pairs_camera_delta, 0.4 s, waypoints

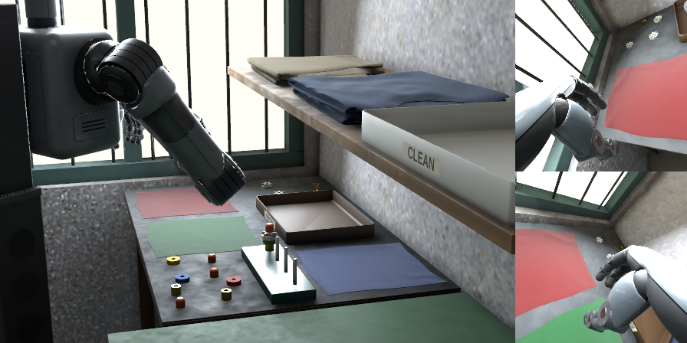R -187 -53 1966, 1 97 26, 64 -20 74, 51, tips 17 13 123, 27 80 124, 6 81 124, -16 82 121. L -351 -81 2095, 1 97 25, -64 20 -75, 52, tips 17 -13 124, 27 -81 125, 6 -81 125, -16 -81 121. Base. Camera 633, -1 -97 -26

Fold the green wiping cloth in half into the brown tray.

R: position x=+1 y=+0 z=+0 grip=+1 thumb thumb_x=-1 thumb_y=+0 thumb_z=+0 index index_x=+0 index_y=+0 index_z=+0 middle middle_x=+0 middle_y=+0 middle_z=+0 ring ring_x=+0 ring_y=+0 ring_z=+0 | L: position x=+1 y=+0 z=+0 grip=-1 thumb thumb_x=+0 thumb_y=+0 thumb_z=+0 index index_x=+0 index_y=+0 index_z=+0 middle middle_x=+0 middle_y=+0 middle_z=+0 ring ring_x=+0 ring_y=+0 ring_z=+0 | base forward=+0 left=+0 turn_left=-1.6
